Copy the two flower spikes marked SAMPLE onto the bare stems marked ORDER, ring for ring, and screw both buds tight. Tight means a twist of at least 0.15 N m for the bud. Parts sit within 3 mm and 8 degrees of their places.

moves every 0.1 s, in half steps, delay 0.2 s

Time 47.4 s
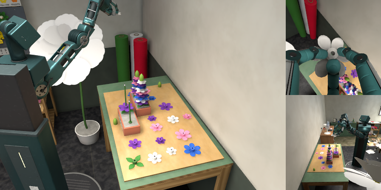C534 R453602637546568557569512429024t500478643i515509656m519489599e412615559

R503502503 B500500466
B500500453
R504496490 B500500442
B500500433
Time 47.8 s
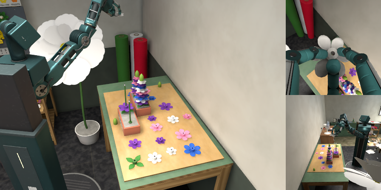C534 R458603635548568555567512427024t500478643i515509656m519489599e415615556

R502502501 B500500427
B500500423
R501500498 B500500422
R500498496500502500500 B500500422
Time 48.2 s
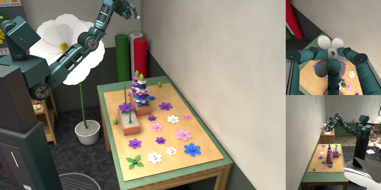C534 R487602612558568545551512415024t500478643i515509656m519489599e429615544

R499498497 B500500425
B500500432
R499500504 B500500441
B500500451
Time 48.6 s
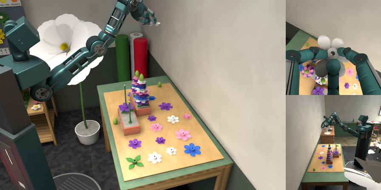C534 R514602580567568530530512405024t500478643i515509656m519489599e442615528

B500500463
R498498501 B500500476
R497498503
R497500505
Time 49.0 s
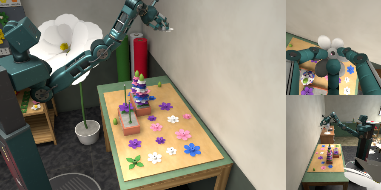C534 R527602556571568520516512402024t500478643i515509656m519489599e448615516

hold
hold
R500500500500498500500
hold
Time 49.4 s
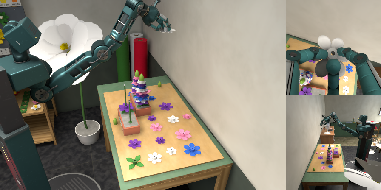C534 R528602554571568518514512402024t500478643i515509656m519489599e449615514

hold
hold
R495500485494510499500
R489502467491522496500
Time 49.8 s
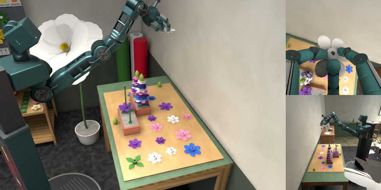C534 R528602554571568519515512402024t500478643i515509656m519489599e448615514

R484518462491532496500
R476536466493540496500
R470554475496546499500
R463564484500546498500
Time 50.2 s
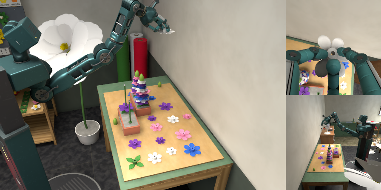C534 R527603550573567509505508400024t500478643i515509656m519489599e451622517

R457572493504544499500
R451576500506544501500
R447576507506540501500
R446576515506536501500
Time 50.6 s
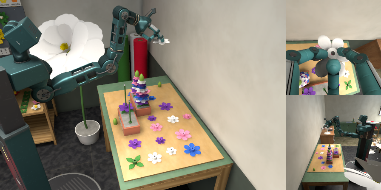C534 R519616544573566483471508404024t500478643i515509656m519489599e453642528

R443574521506532501500
R442572523506532501500
R441568520506530501500
R439568518506528501500
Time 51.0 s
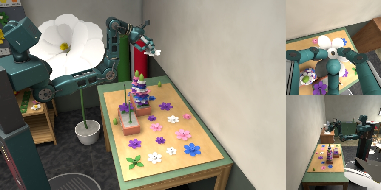C534 R509630545568567470450512414024t500478643i515509656m519489599e447659541

R437566515504526501500
R436566515502526498500
R436564513500526498500
R434564511500524498500
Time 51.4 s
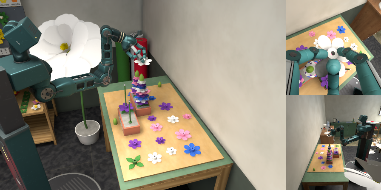C534 R495646549559569459432516428024t500478643i515509656m519489599e438673550

R435564509500522498500
R436566505498522498500
R440568502496520497500
R447570499496516497500
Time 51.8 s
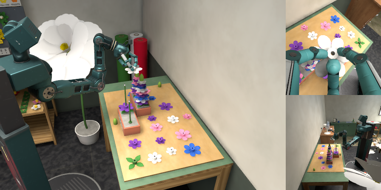C534 R483657551554569451423518439024t500478643i515509656m519489599e426686556

R464562498498512498500
R478550497
R492528498
R498510500
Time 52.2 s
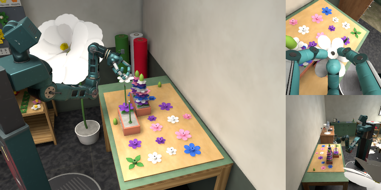C534 R471672551549567444416519449024t500478643i515509656m519489599e415700556

hold
hold
hold
hold
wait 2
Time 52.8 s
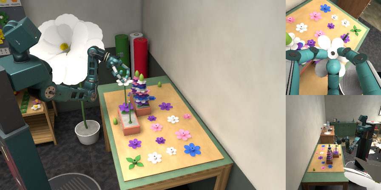C534 R469677551548567443415519451024t500478643i515509656m519489599e413703554

R500504498493500505500
R499508496488500510500
R499510496490500508500
R500508498
R500508500
R500510500
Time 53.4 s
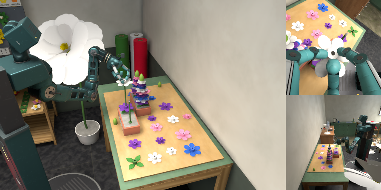C534 R469678550545565439414513450024t500478643i515509656m519489599e413703554

R500512500
R500512500
hold
hold
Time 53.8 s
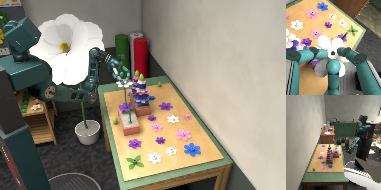C534 R469680550545565439414512450024t500478643i515509656m519489599e413704553

hold
R498504500
R498510500
R498534500498500502500
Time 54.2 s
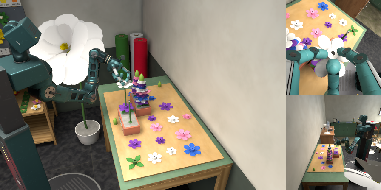C534 R469681550545565439414512450024t500478643i515509656m519489599e413705553

R500558500496500501500
R500586500493500503500t500502501
R500604500t500505500
R500612502498500502500t500508499
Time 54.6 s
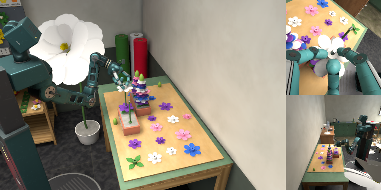C534 R469690550545564438414510450024t500478643i515509656m519489599e411710550

R500610500t500510497
R500592500t500509496
R498570498t500506497
R498538498t500504498
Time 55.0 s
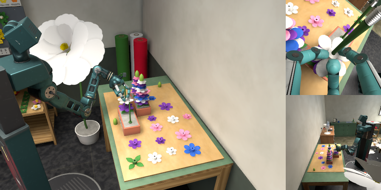C534 R469712551544563436414509449023t500481644i516509657m519489599e404722539

hold
hold
R498500498
Rt500494502i504502500
Rt500492501
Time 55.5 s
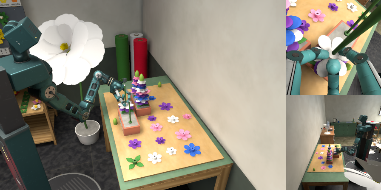C534 R469719551544563437414509449023t500481644i517510657m519489599e401726535

Rt500494500i504502500
Rt500496499i504502499
Rt500502500i504502500
Rt500503500i504502499
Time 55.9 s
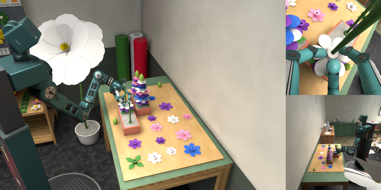C534 R469719550544564437414509449030t500475645i520511657m519489599e401726535

Rt500504500i504502499
Ri504502499
Ri504502499
Rt500502499i503502499
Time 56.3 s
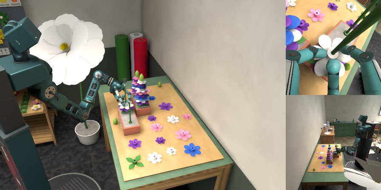C534 R469719550544564436414509449031t500477644i523513656m519489599e401726535

Rt500502498
Ri500500498
Ri499499498
Rt500501498i498499498
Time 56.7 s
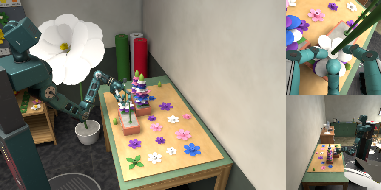C534 R469719550544564436414509449033t500478644i527516655m519489599e401726535

hold
R495492503
R485476513t500502498
R476452526t500503498
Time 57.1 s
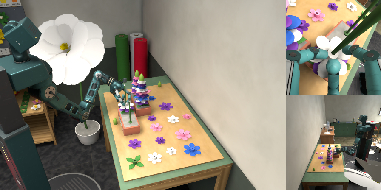C534 R469719550544564436414509449031t500479642i525515653m519489599e401726535

R471424539t500501500
R480402547t500499502
R498386549t500498503
R520380541502500500500
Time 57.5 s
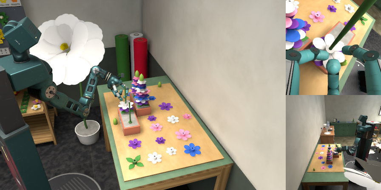C534 R465710555544564437414509449030t500481640i525515652m519489599e402721542

R543380529504498501500t500499502
R563386513504496503500
R581396493504494503500t500499501
R593412475502492500500
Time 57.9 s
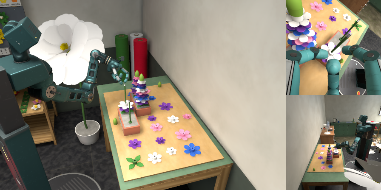C534 R468686564544564438414509449031t500479643i525515652m519489599e409703557

R601434456502488498500
R606456443502484498500
R609478429504482499500
R607494420502480498500
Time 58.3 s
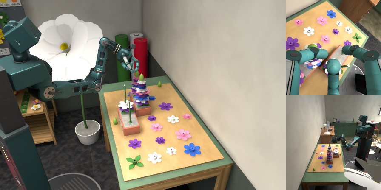C534 R486667560546566441417509445031t500478644i525515652m519489599e424687557

R604504416503480496500
R602510415503480496500
R600516415501482496500
R600522415500484498500
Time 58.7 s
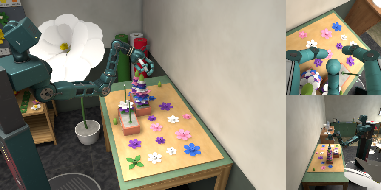C534 R506664546553567448424510436032t500478644i525515652m519489599e439686543

R597532416500484500500
R595540418500486500500
R591554419500488500500
R584564420500490500500
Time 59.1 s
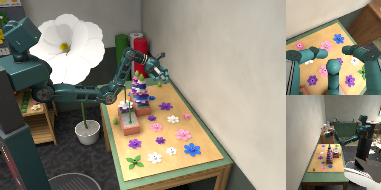C534 R530669527560566456434511426032t500478644i525515652m519489599e449687525

R576574420500490500500
R568582420502492498500
R560590421504496499500
R553594423506498499500
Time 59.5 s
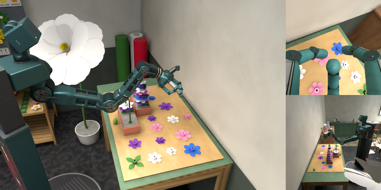C534 R548681510563567460439511421032t500478644i525515652m519489599e453689509

R542602425506500499500
R534608427506502499500
R524612434505504497500
R514614442505506497500
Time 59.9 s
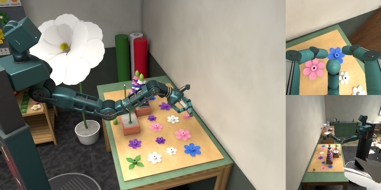C534 R558698495564568463440513421032t500478644i525515652m519489599e452693497

R506612454504506499500
R499598465
R496574481500502500500
R494550491500502500500
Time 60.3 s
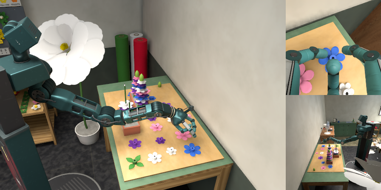C534 R563724481563569464437517424032t500478644i525515652m519489599e450697491

R496522499
hold
hold
hold
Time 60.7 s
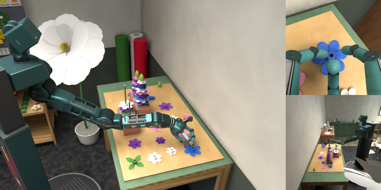C534 R562736478562569463436517425032t500478644i525515652m519489599e449700490

R500500500
hold
R502514500
R502530498
R502540500
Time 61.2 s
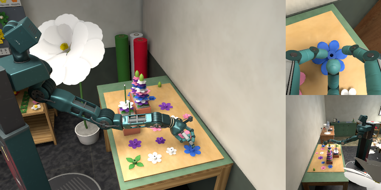C534 R562736478562569463436517425032t500478644i525515652m519489599e449700490

R500540500
R500528500
hold
hold
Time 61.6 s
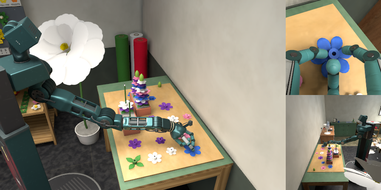C534 R562743478562569463436517425032t500478644i525515652m519489599e449698490

hold
Rt500502500i496498501
hold
Ri496498501
Ri496498501
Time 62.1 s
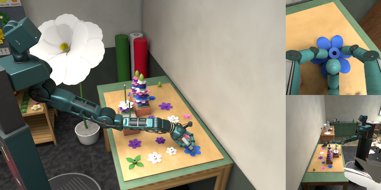C534 R562744478562569463436517425030t500479644i524514653m519489599e450698489

Ri496498501
Ri496498501
Ri496498501
Rt500501499i496498501
